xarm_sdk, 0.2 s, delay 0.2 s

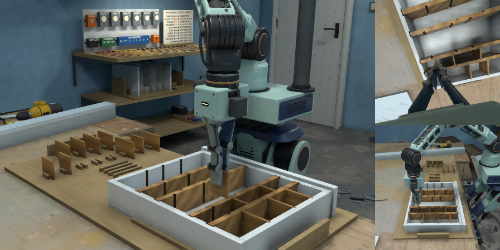R 550 327 935, 0 0 -100, -100 1 0, 5. Base. Camera 1201 867 1268, -69 -67 -26, -70 72 1
arm.set_servo_cartesian([550.5, 327.2, 935.3, -180.0, -0.1, -90.7])
arm.set_gripper_position(29)
base.move(0.0, 0.0, 0.0)

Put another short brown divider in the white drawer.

arm.set_servo_cartesian([551.2, 334.0, 929.4, -179.7, 0.2, -90.7])
arm.set_gripper_position(0)
base.move(-0.1, 0.0, 0.0)
